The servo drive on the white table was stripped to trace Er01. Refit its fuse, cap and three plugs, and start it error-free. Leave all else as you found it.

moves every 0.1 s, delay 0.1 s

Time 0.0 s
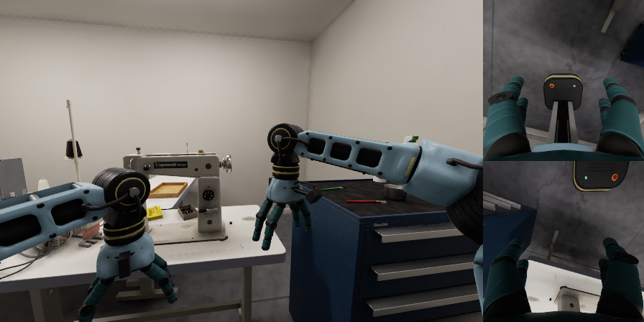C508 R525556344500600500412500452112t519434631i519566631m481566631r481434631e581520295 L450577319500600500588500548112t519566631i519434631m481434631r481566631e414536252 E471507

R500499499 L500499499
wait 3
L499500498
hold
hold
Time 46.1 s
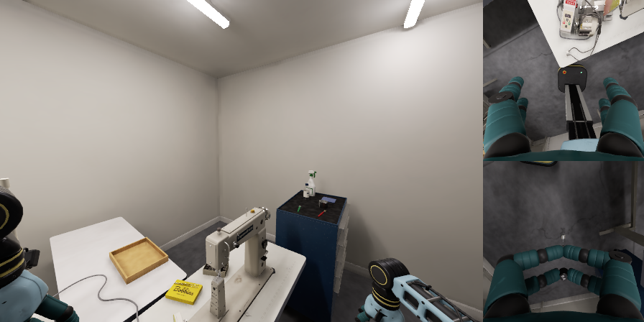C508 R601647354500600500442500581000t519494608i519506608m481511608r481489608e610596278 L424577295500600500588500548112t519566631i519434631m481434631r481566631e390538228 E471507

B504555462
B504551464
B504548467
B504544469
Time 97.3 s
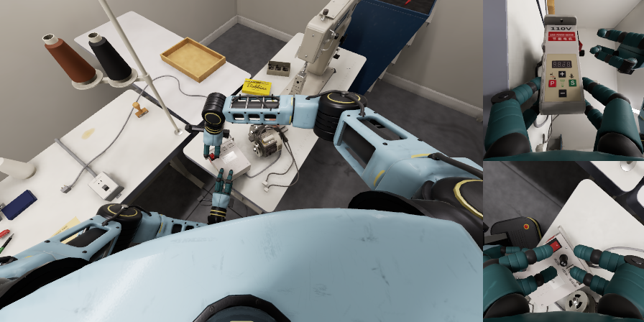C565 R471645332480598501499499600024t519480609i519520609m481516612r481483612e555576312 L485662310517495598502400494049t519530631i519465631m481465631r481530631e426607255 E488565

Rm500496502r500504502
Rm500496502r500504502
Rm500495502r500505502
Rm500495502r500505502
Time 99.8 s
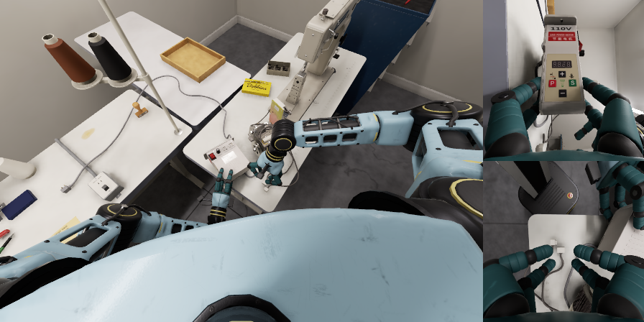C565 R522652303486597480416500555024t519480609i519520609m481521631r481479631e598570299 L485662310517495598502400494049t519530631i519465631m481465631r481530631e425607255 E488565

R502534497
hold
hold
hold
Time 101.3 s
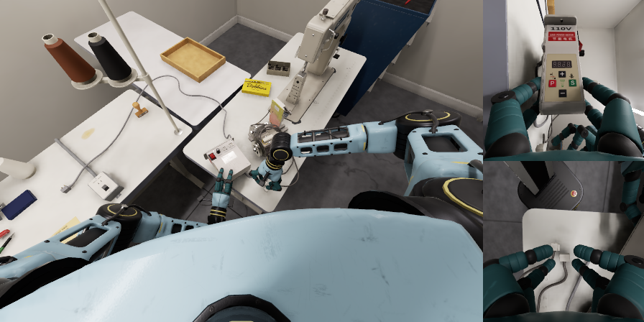C565 R523664301487597479415500553024t519480609i519520609m481521631r481479631e596575298 L485662310517495598502400494049t519530631i519465631m481465631r481530631e425607255 E488565

R498509500500503499500
R498513501501504499500
R498513501501504500500
R499513500
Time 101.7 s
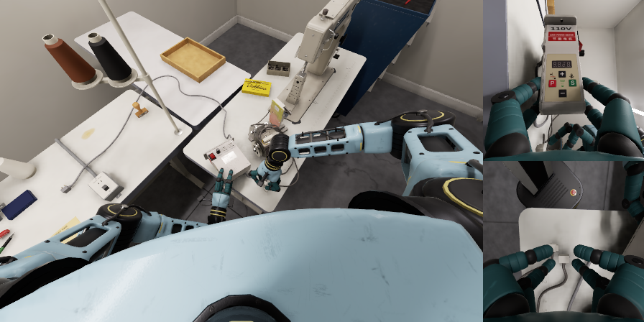C565 R523667302487597479416501555024t519480609i519520609m481521631r481479631e595576299 L485662310517495598502400494049t519530631i519465631m481465631r481530631e425607255 E488565

R499511499
R499510499
R500509499
hold
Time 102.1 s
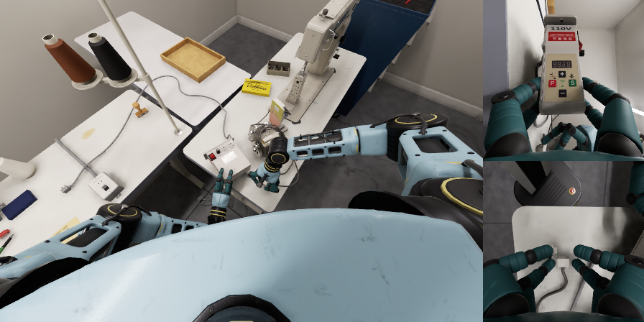C565 R522671302487597480417500556024t519480609i519520609m481521631r481479631e594578299 L485662310517495598502400494049t519530631i519465631m481465631r481530631e425607255 E488565

hold
hold
hold
Rm500494501r500505501
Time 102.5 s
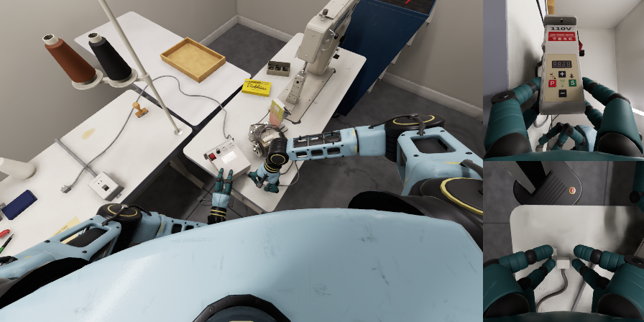C565 R522672302487597480417500556024t519480609i519520609m481521631r481479631e593578299 L485662310517495598502400494049t519530631i519465631m481465631r481530631e425607255 E488565

hold
Rm500494501r500505501
Rm500492499r500507500
Rm500491499r500507500
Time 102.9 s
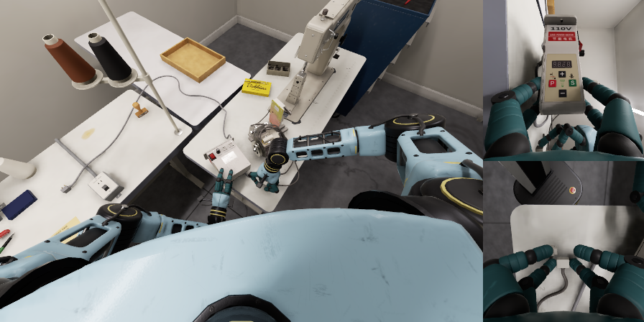C565 R523672302487597480417501556024t519480609i519520609m481516633r481481632e593578299 L485662310517495598502400494049t519530631i519465631m481465631r481530631e425607255 E488565

Rm500491498r500507500
Rr500508499
Rr500509499
Rr500509498
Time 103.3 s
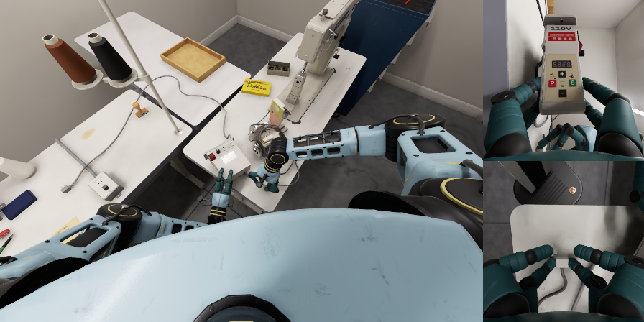C565 R523672302487597480417501556024t519480609i519520609m481514633r481481634e593578299 L485662310517495598502400494049t519530631i519465631m481465631r481530631e425607255 E488565

hold
hold
hold
hold
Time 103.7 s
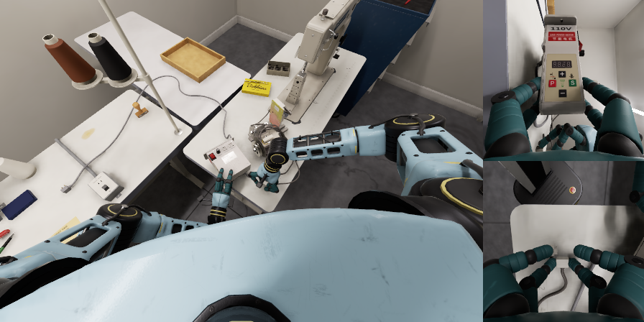C565 R523672302487597480417501556024t519480609i519520609m481514633r481482634e593578299 L485662310517495598502400494049t519530631i519465631m481465631r481530631e425607255 E488565

hold
R499492498500502500500
R499481498500504500500
R499468498500511501500
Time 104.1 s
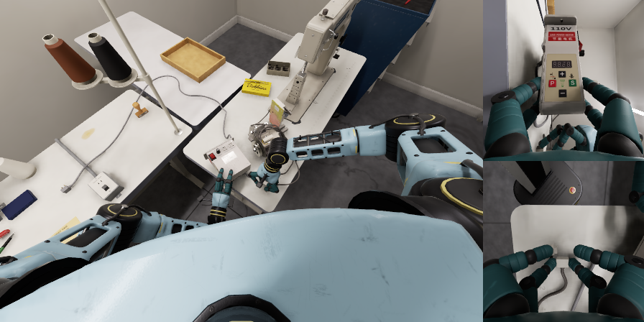C565 R522671302487597480418501557024t519480609i519520609m481514633r481482634e593578299 L485662310517495598502400494049t519530631i519465631m481465631r481530631e425607255 E488565

R500459498500518501500
R500455499500523501500
R500455499499526501500
R497458502499527501500
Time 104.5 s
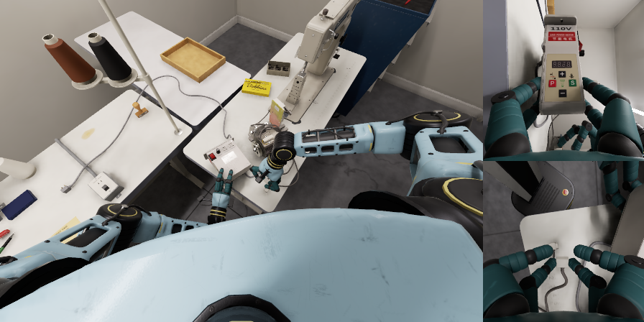C565 R522659302483597483429500571024t519480609i519520609m481514633r481482634e599574297 L485662310517495598502400494049t519530631i519465631m481465631r481530631e425607255 E488565

R494462505499527501500e512485496
R490468510500527501500e506488500
R487473514500527501500
R484478517500527501500
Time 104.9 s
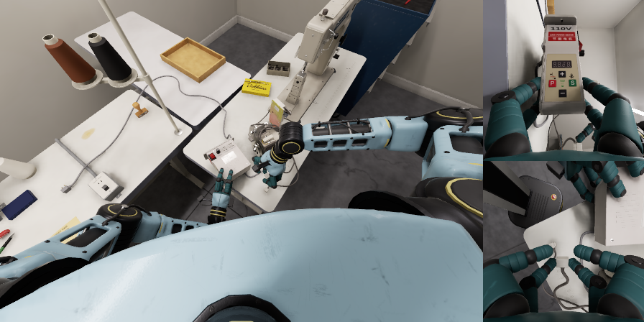C565 R520648304477597488452500588024t519480609i519520609m481514633r481482634e603569295 L485662310517495598502400494049t519530631i519465631m481465631r481530631e425607255 E488565

R481483520500527502500
R478487523500527502500
R476490525500527502500
R474492527500527501500
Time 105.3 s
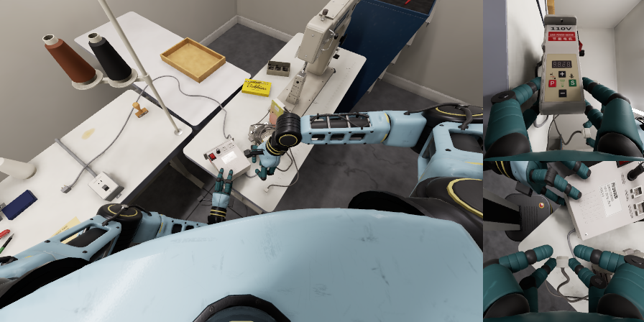C565 R515643311473596495479499598024t519480609i519520609m481514633r481482634e602569297 L485662310517495598502400494049t519530631i519465631m481465631r481530631e425607255 E488565

R474493528500527501500
R474493528500527501500
R474493528501527501500 L500498498503500500500
R474493528501527501500
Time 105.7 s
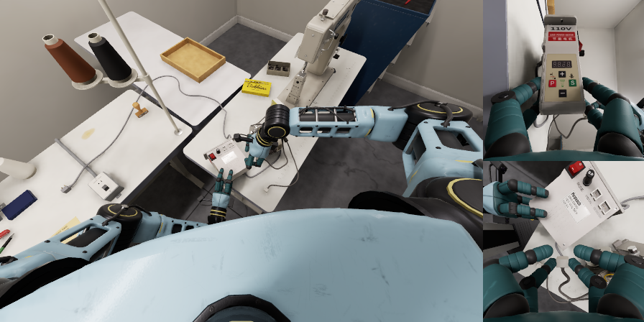C565 R506641321472596503512500599024t519480609i519520609m481514633r481482634e594572302 L485662310517495598502400494049t519530631i519465631m481465631r481530631e425607255 E488565

R474493528501527501500e475505514
R474493528501527502500 L500497499
R474493528501526502500
R474493528501526502500
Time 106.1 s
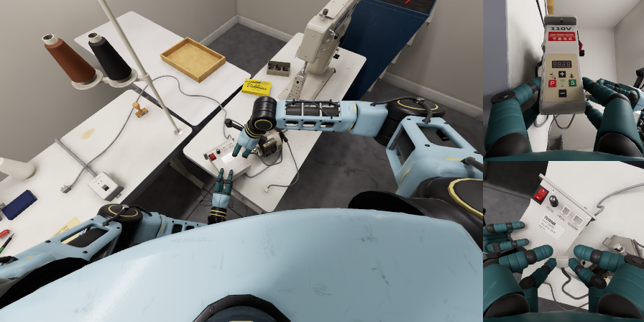C565 R499639330473596510536500593024t519480609i519520609m481514633r481482634e588573305 L485662309517494598502400494049t519530631i519465631m481465631r481530631e426607255 E488565

R474494528501527501500
R475495526500527501500
R476498525500527501500
R481505519501525501500
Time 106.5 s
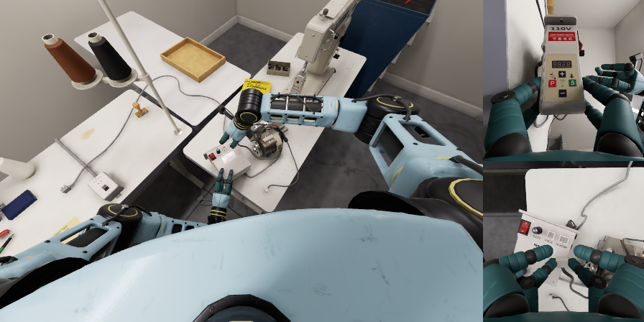C565 R490638340476595518564501577024t519480609i519520609m481514633r481483634e576576309 L485662310517494598502400494049t519530631i519465631m481465631r481530631e426607255 E488565

R486512513501523501500
R492517507501519501500e484508500
R496519502501516501500
R499515499
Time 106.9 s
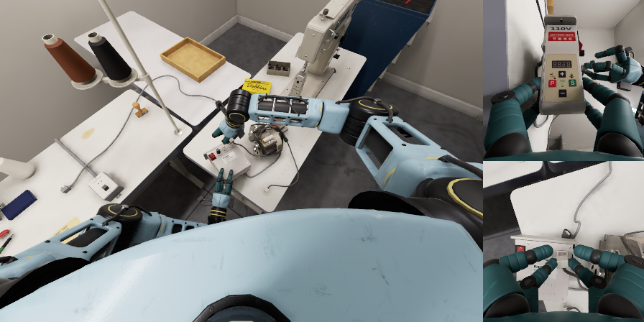C565 R487642344480595523579502561024t519480609i519520609m481515633r481483634e571579309 L485662309517494598502400494049t519530631i519465631m481465631r481530631e426607255 E488565

hold
hold
hold
hold
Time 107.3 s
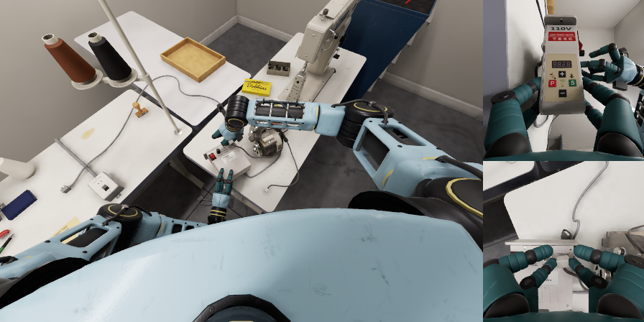C565 R487645344481595524582502558024t519480609i519520609m481515633r481482634e570580309 L485662309517494598502400494049t519530631i519465631m481465631r481530631e426607255 E488565

hold
hold
hold
hold
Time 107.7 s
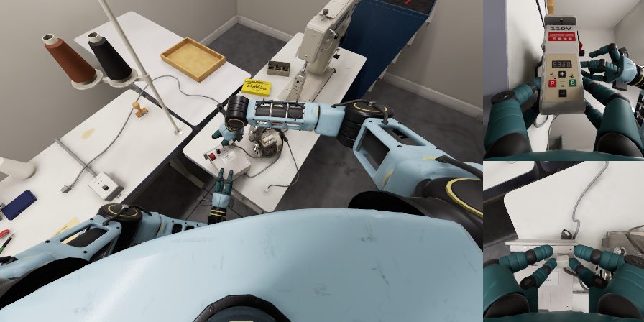C565 R487645344481595524582502558024t519480609i519520609m481515633r481482634e570580309 L485662309517494598502400494049t519530631i519465631m481465631r481530631e426607255 E488565

hold
hold
hold
hold
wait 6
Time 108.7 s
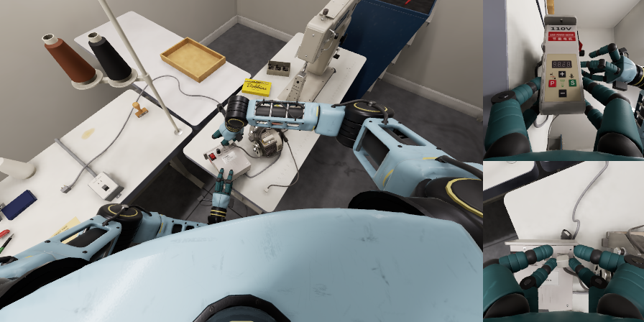C565 R487645344481595524582502558024t519480609i519520609m481515633r481482634e570580309 L485662309517494598502400494049t519530631i519465631m481465631r481530631e426607255 E488565

hold
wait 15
Li500536489r500467485
hold
hold
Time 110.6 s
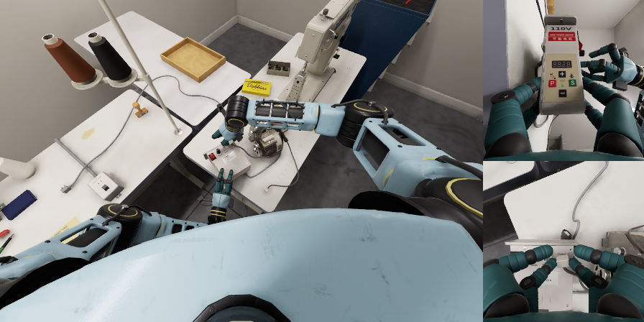C565 R487645344481595524582502558024t519480609i519520609m481515633r481482634e570580309 L485662309517494598502400494049t519530631i519465631m481465631r481530631e426607255 E488565

hold
hold
hold
hold
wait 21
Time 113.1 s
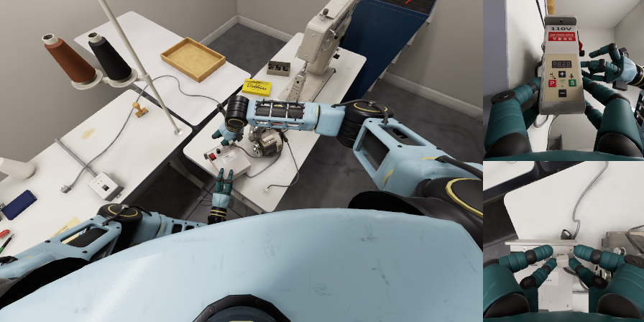C565 R487645344481595524582502558024t519480609i519520609m481515633r481482634e570580309 L485662309517494598502400494049t519530631i519465631m481465631r481530631e426607255 E488565

R499500500495504498500
R499502501490507495500
R499502502486509493500
R499503503484510491500
R499503502483511491500
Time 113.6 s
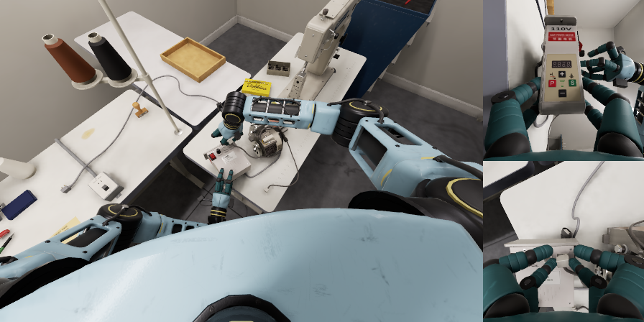C565 R487645344485597518585503553024t519480609i519520609m481515633r481482634e566580309 L485662310517494598502400494049t519530631i519465631m481465631r481530631e426607255 E488565

R499503502484510492500
R499502500488508494500
hold
hold
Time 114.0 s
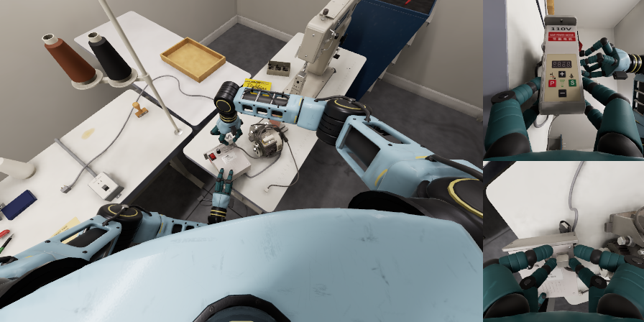C565 R487647345495600502590504543024t519480609i519520609m481515633r481482634e558579310 L485662309517494598502400494049t519530631i519465631m481465631r481530631e426607255 E488565

hold
hold
hold
R500499499
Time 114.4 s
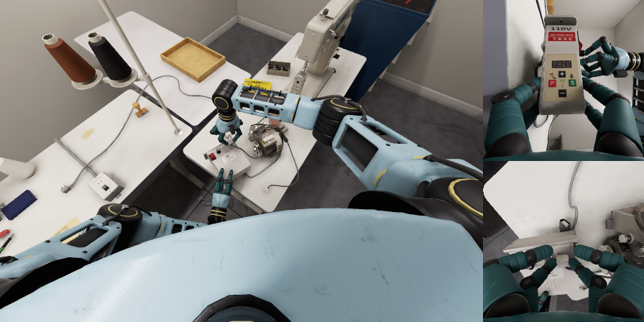C565 R487647345497600499591503542024t519480609i519520609m481515633r481482634e556579310 L485662309517494598502400494049t519530631i519465631m481465631r481530631e426607255 E488565

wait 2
R501499500496501498500
R501500500491502496500
R501501501487503494500
R500501500486503494500
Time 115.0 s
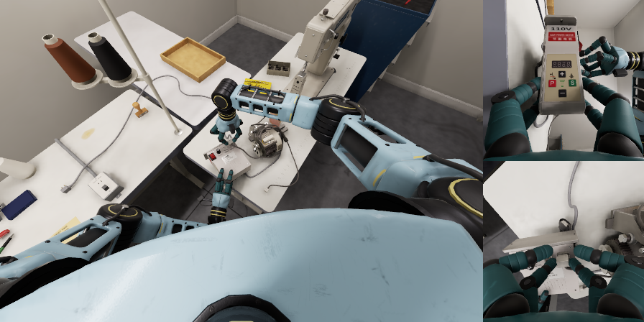C565 R487647345498600496591503541024t519480609i519520609m481515633r481482634e554579310 L485662309517494598502400494049t519530631i519465631m481465631r481530631e426607255 E488565

R500501499489502495500
hold
hold
hold
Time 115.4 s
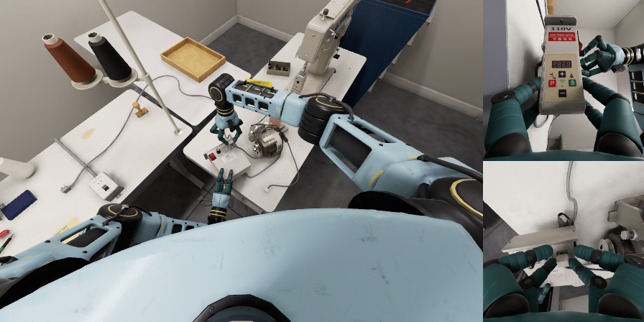C565 R487648345503599483592503538024t519480609i519520609m481515633r481482634e546578310 L485662309517494598502400494049t519530631i519465631m481465631r481530631e426607255 E488565

hold
hold
hold
hold
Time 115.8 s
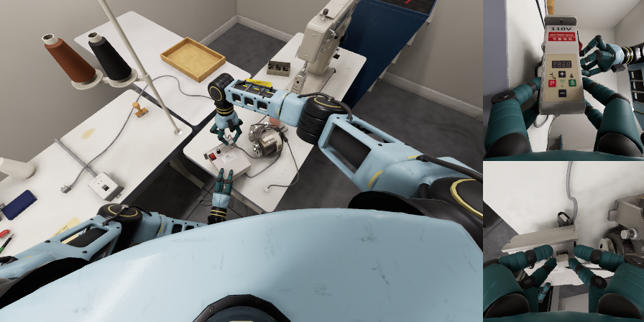C565 R487648345504598483592503538024t519480609i519520609m481515633r481482634e546578310 L485662309517494598502400494049t519530631i519465631m481465631r481530631e426607255 E488565

hold
hold
hold
R501498498
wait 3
R501500498
R501501497
hold
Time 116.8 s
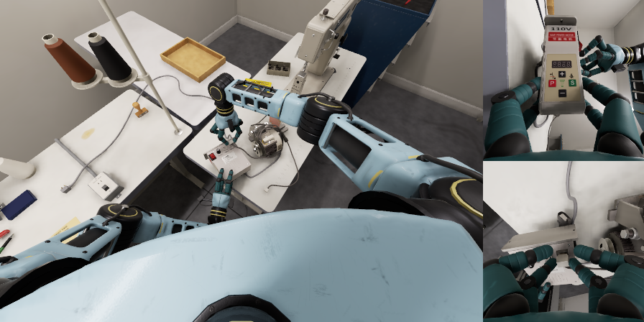C565 R487647345504598483592503538024t519480609i519520609m481515633r481482634e546578310 L485662309517494598502400494049t519530631i519465631m481465631r481530631e426607255 E488565

hold
R501501498
hold
R500502499
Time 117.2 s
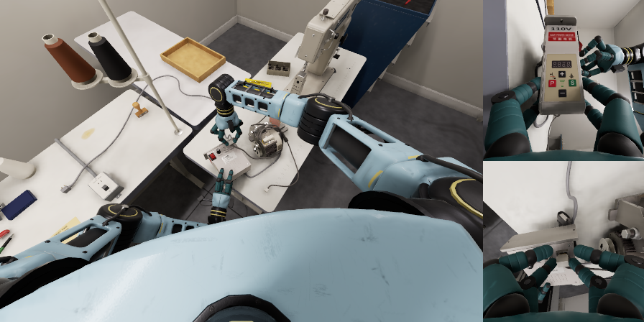C565 R487648345504598483592503538024t519480609i519520609m481515633r481482634e546578310 L485662309517494598502400494049t519530631i519465631m481465631r481530631e426607255 E488565

R500502499
hold
hold
hold
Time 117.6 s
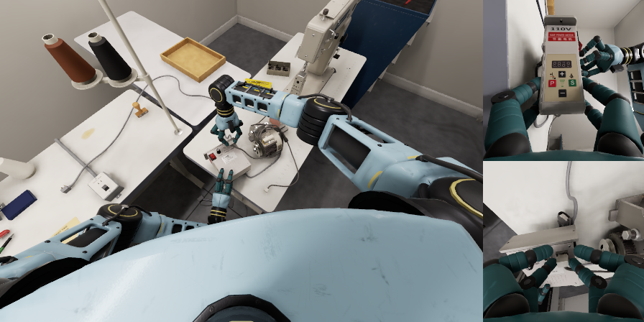C565 R488649345504598483592503538024t519480609i519520609m481515633r481482634e546578310 L485662309517495598502400494049t519530631i519465631m481465631r481530631e426607255 E488565

hold
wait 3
R500498498
R500496498
R501494498
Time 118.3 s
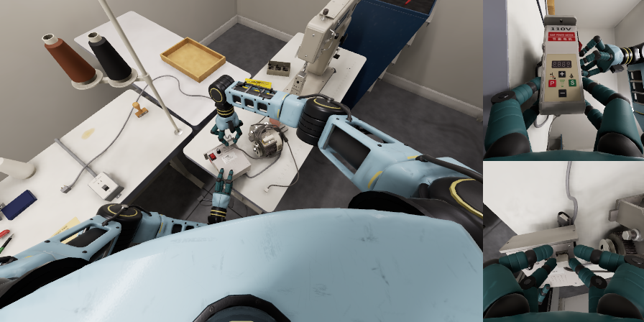C565 R487649345504598483592503538024t519480609i519520609m481515633r481482634e546578310 L485662309517495598502400494049t519530631i519465631m481465631r481530631e426607255 E488565

R501493498
hold
hold
hold
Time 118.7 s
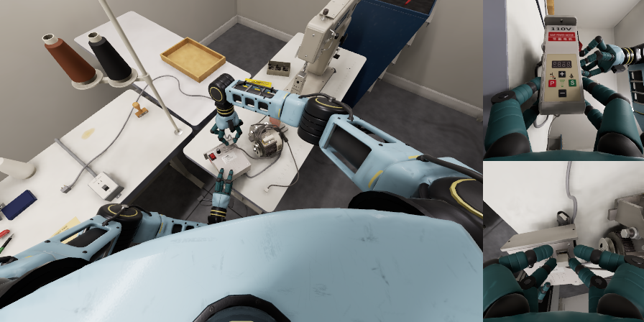C565 R488647345504598483592503538024t519480609i519520609m481515633r481482634e547578310 L485662309517494598502400494049t519530631i519465631m481465631r481530631e426607255 E488565

hold
hold
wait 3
R500500498498501501500
R500502498497501502500
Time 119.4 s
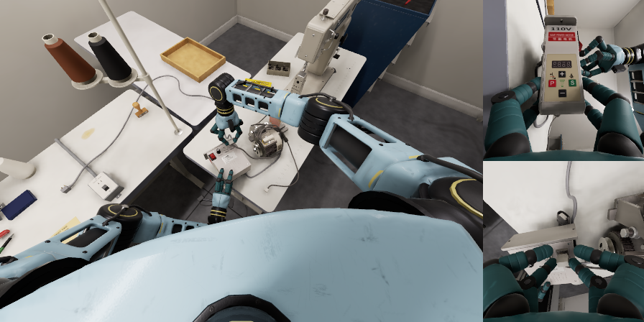C565 R488647345504598483592503538024t519480609i519520609m481515633r481482634e547578310 L485662309517494598502400494049t519530631i519465631m481465631r481530631e426607255 E488565

hold
hold
hold
hold
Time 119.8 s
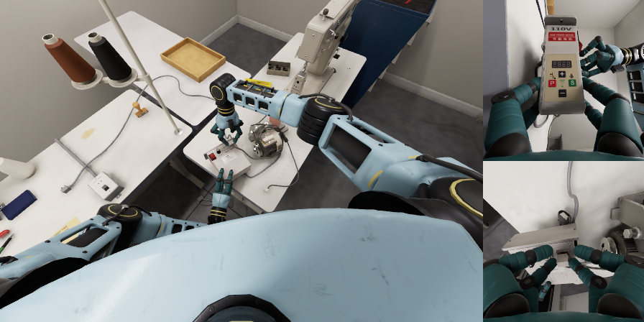C565 R487648345502598480593506537024t519480609i519520609m481515633r481482634e546578310 L485662309517494598502400494049t519530631i519465631m481465631r481530631e426607255 E488565

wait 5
R500500498501500500500
hold
hold
R501501498
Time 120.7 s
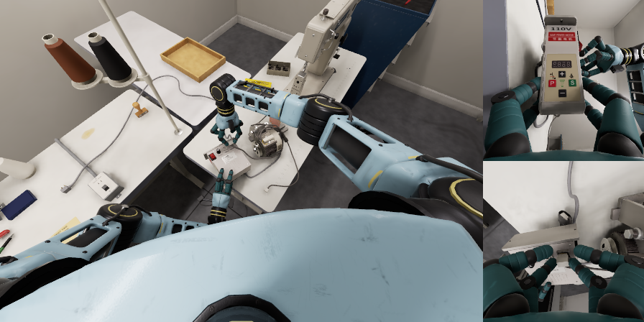C565 R487648345502598481593505538024t519480609i519520609m481515633r481482634e546578310 L485662309517494598502400494049t519530631i519465631m481465631r481530631e426607255 E488565

hold
R501502498
R500502499
hold
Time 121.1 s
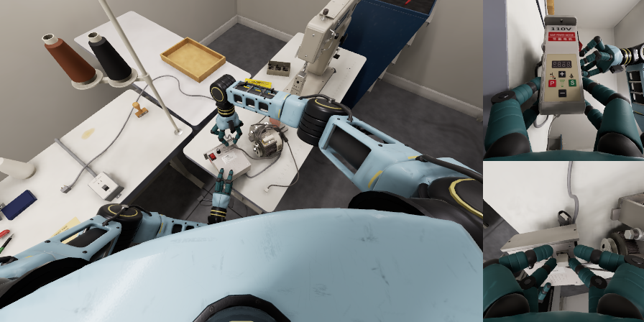C565 R488649344502598481593505538024t519480609i519520609m481515633r481482634e546579310 L485662309517494598502400494049t519530631i519465631m481465631r481530631e426607255 E488565

hold
hold
R501499498
hold
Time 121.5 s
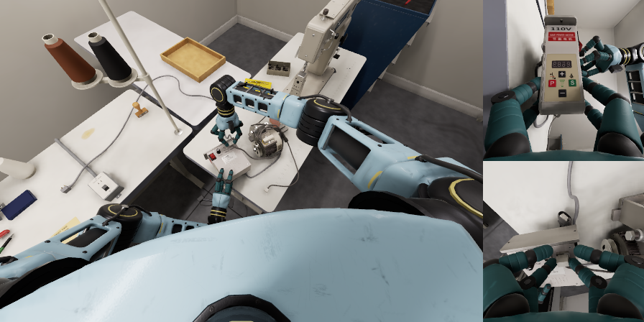C565 R487649345502598481593505538024t519480609i519520609m481515633r481482634e546579309 L485662309517494598502400494049t519530631i519465631m481465631r481530631e426607255 E488565

hold
hold
R500499498
hold
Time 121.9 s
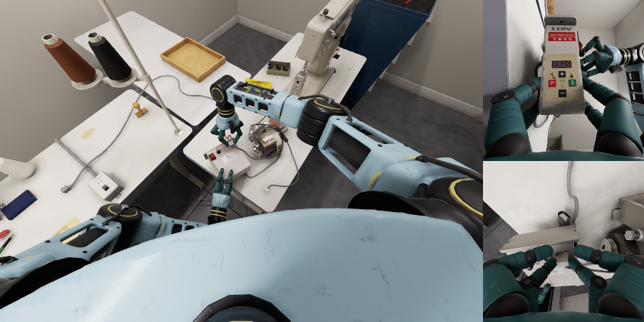C565 R488649345502598481593505538024t519480609i519520609m481515633r481482634e546579309 L485662309517494598502400494049t519530631i519465631m481465631r481530631e426607255 E488565

hold
hold
hold
hold
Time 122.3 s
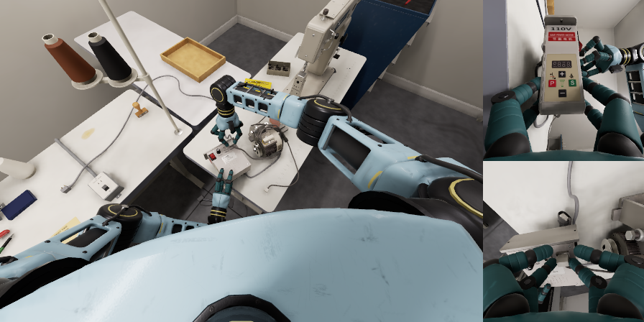C565 R487649344502598481593505538024t519480609i519520609m481515633r481482634e546579309 L485662309517494598502400494049t519530631i519465631m481465631r481530631e426607255 E488565

hold
hold
hold
hold
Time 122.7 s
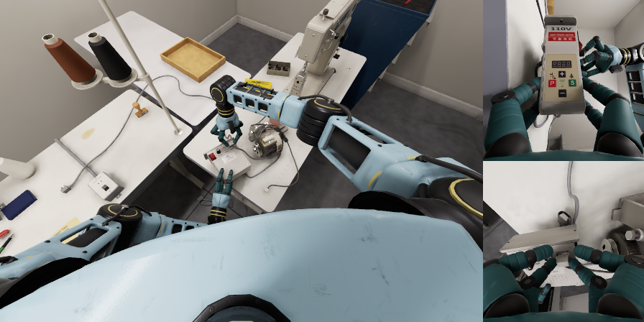C565 R487649344502598481593505538024t519480609i519520609m481515633r481482634e546579309 L485662309517494598502400494049t519530631i519465631m481465631r481530631e426607255 E488565

hold
hold
hold
hold
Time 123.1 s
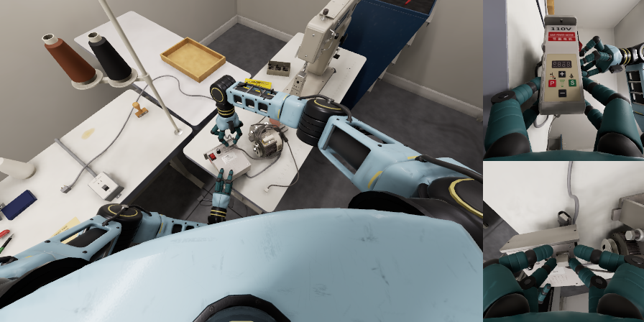C565 R487649345502598481593505538024t519480609i519520609m481515633r481482634e546579309 L485662309517494598502400494049t519530631i519465631m481465631r481530631e426607255 E488565

hold
hold
hold
hold
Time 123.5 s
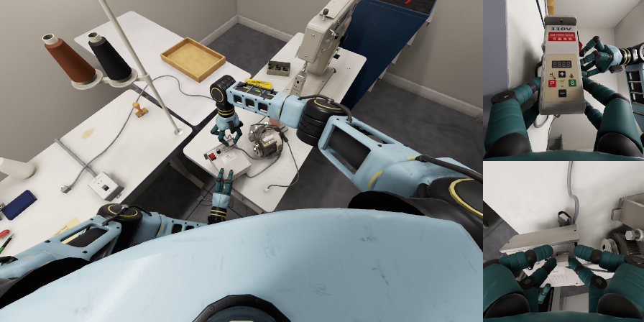C565 R487649345502598481593505538024t519480609i519520609m481515633r481482634e546579309 L485662309517494598502400494049t519530631i519465631m481465631r481530631e426607255 E488565

hold
hold
hold
hold
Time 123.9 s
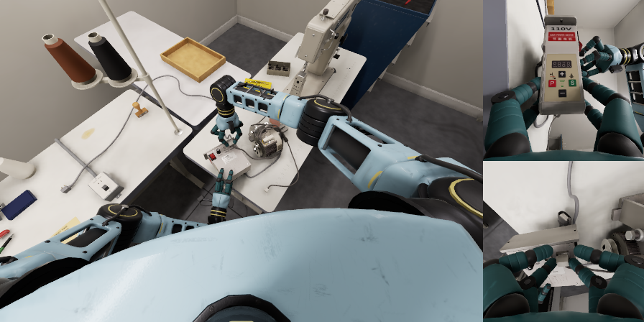C565 R487649344502598481593505538024t519480609i519520609m481515633r481482634e546579309 L485662309517494598502400494049t519530631i519465631m481465631r481530631e426607255 E488565

hold
hold
hold
hold
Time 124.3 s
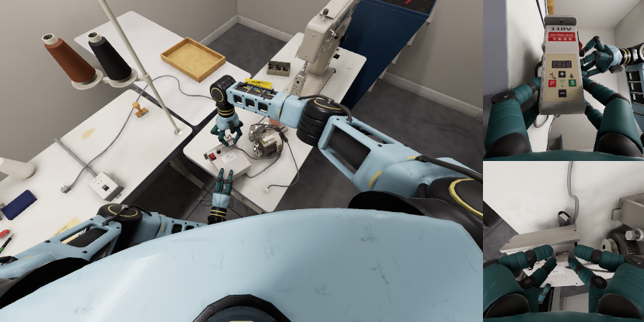C565 R487649344502598481593505538024t519480609i519520609m481515633r481482634e546579309 L485662309517494598502400494049t519530631i519465631m481465631r481530631e426607255 E488565

hold
hold
hold
hold
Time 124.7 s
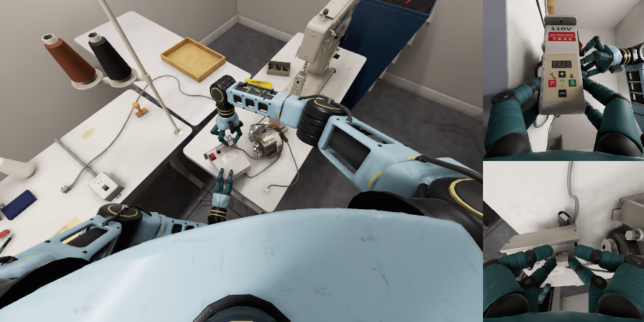C565 R487649344502598481593505538024t519480609i519520609m481515633r481482634e546579309 L485662309517494598502400494049t519530631i519465631m481465631r481530631e426607255 E488565

hold
hold
hold
hold
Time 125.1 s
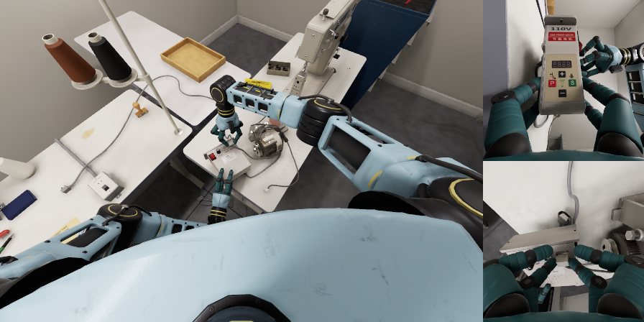C565 R487649344502598481593505538024t519480609i519520609m481515633r481482634e546579309 L485662309517494598502400494049t519530631i519465631m481465631r481530631e426607255 E488565

hold
hold
hold
hold
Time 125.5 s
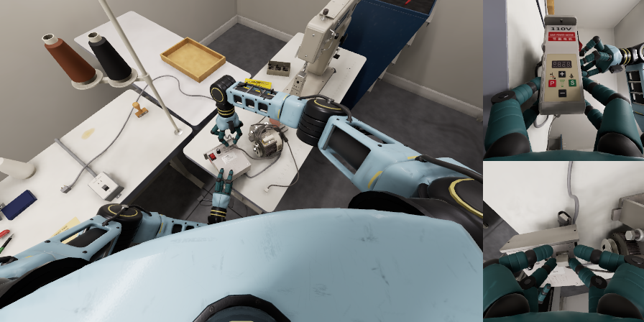C565 R487649344502598481593505538024t519480609i519520609m481515633r481482634e546579309 L485662309517494598502400494049t519530631i519465631m481465631r481530631e426607255 E488565

hold
hold
hold
hold
